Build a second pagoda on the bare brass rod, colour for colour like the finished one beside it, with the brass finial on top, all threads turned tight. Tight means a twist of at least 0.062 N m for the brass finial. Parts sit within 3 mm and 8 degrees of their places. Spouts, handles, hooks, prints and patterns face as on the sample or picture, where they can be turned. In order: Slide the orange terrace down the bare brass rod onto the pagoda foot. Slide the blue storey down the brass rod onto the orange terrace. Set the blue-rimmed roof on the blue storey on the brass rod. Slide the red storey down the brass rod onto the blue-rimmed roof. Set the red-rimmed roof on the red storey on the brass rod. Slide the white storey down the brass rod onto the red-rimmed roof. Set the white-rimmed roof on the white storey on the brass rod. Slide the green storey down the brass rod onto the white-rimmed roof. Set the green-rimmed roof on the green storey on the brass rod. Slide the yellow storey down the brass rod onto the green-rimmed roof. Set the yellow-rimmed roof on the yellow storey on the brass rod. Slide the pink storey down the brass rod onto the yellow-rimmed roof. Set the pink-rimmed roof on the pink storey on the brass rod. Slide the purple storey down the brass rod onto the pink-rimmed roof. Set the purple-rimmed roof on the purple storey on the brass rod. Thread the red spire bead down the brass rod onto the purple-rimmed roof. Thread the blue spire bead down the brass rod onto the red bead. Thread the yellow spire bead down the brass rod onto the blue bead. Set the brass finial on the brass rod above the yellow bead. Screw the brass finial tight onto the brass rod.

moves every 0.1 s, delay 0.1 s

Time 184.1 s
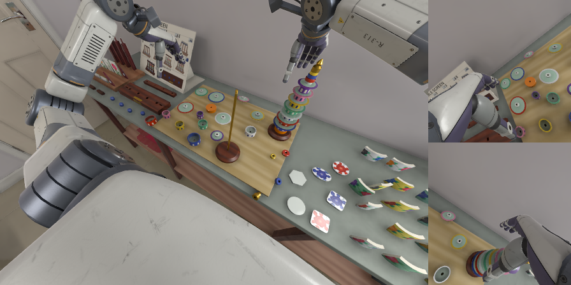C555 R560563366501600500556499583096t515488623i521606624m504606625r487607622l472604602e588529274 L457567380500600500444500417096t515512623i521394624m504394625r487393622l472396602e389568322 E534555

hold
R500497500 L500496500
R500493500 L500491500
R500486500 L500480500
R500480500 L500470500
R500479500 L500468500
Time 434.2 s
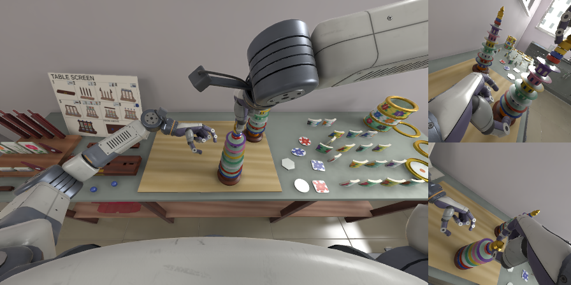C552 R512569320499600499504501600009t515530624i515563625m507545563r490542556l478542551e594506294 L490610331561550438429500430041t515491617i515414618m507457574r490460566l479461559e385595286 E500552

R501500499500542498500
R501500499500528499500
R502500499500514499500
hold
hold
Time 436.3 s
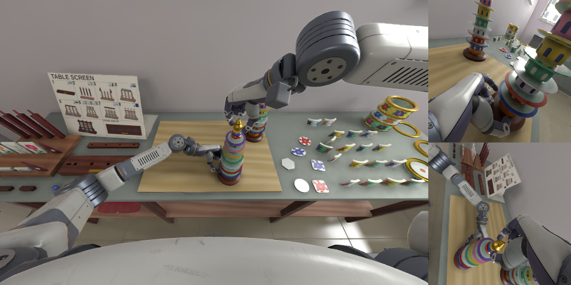C552 R512569320501600500415501553015t516525624i515568625m507544567r491541560l478541553e613526289 L507638325559554440429500430041t515491617i515414618m507457574r490460566l479461559e398608285 E500552

R500500500500446501500i500501500m500500502r500500504l501498503 L505506495
R500500500500444501500m500500502l501498503 L501506499
R500500500500443501500m500500502l501499503e471516530 L499507500
R499500500500444500500m500500502r499500501 L499505500
R500500500500444500500m500500502 L499504500500500501500i499500500
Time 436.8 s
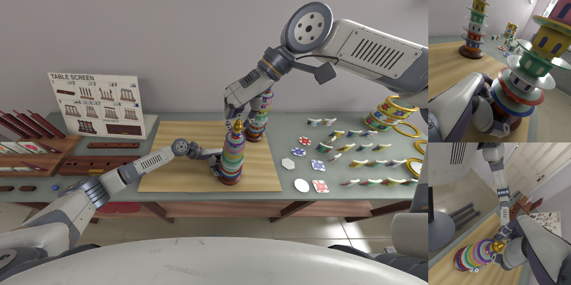C552 R512569320500600500406500465017t515525624i515569625m507544570r491540565l479538558e606538299 L510641322559554440429501430041t516491617i516415618m507457574r490460566l479461559e399609284 E500552

R500500500500444500500m500500502r500500501l500501501e457506529 L500504500
R501500501500444500500m499500503 Lt498501500
R500500501500452500500t500504500i500496500e460499520 Li498500500
R500501501500464500500
R501501501501478499500t500499500 Li497500500
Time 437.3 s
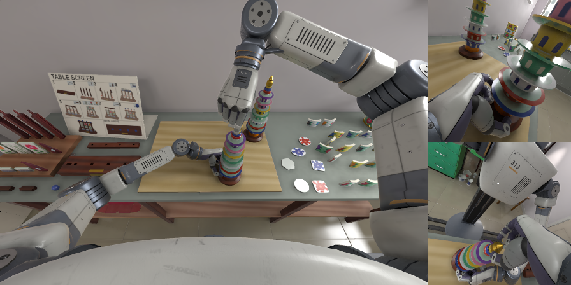C552 R512569319499600499471499404016t515525624i515569625m506543574r490540566l479539559e587541313 L510641323559554441429501430041t516492617i516415618m507457574r490460566l479461559e400610284 E500552

R501500500501490499500i500496500 Lt497500500
R500500500501502499500t500502500i500499500
R500500501500514499500t500508499i500495499m500500498r500500498l500500499
R500501501500529500500t501513497i501492497m501500497r500500497l500500497e522496490 Li497500500
R500501501500545500500i501492497m500500497l501500497
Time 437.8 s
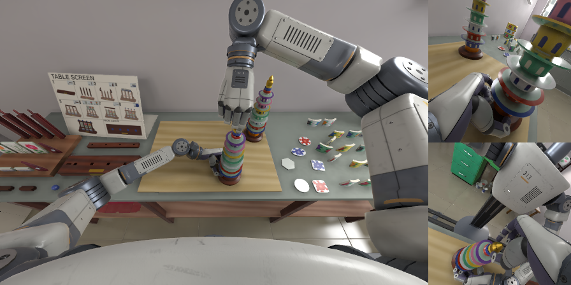C552 R512569319500600500483500401013t515526624i516564625m506544574r490540566l479539559e583541314 L510641323559554441429501430041t516492617i515415618m507457574r490460566l479461559e400609285 E500552

R500500500501555500500t501512497i501493498m500500497r500500497 Li497499500
R500500499500560500500t501511498m500500497r500500497l501501498e548496470
R500500500500560500500m500500497l500500498
R500500500500560500500i501492498m500500497r500500497l500500498e540484465
R500500500500559500500m500500497l500500498 Lt497499501
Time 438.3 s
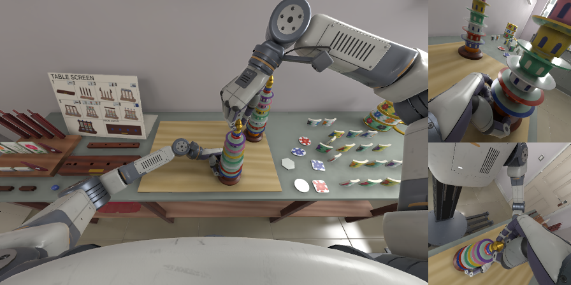C552 R512570320501600500413501450009t514529624i516562624m506544569r490540561l479540555e603539303 L510640322559554441429501430041t515492617i515415618m507457574r490460566l479461559e399609284 E500552

R500501500500557500500m500500497r500501497l500501498
R500501500500554501500e515473474
R500501500500552500500t503509498m500501497r499501498l500501498
R500501500501551500500 Lt497499500
R500501500501551500500e489467495
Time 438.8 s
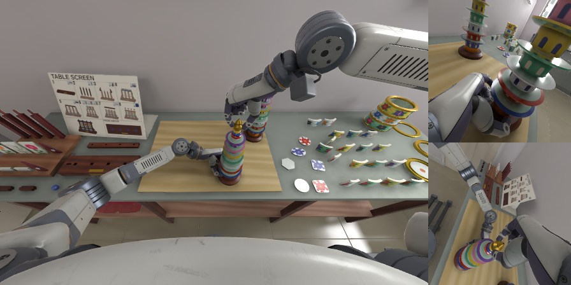C552 R512569320500600499409501540009t514530624i516563625m506544564r490541557l479541552e613527289 L510640323559554440429501430041t515492617i515415618m507457574r490460566l479461559e399609285 E500552

R501501500501550500500t502508498r500501499l500501499 Li498498501
R501501500500553499500
R501502501500557499500e456459514
R501501501500551499500 Lt497499499
R501501500501538499500
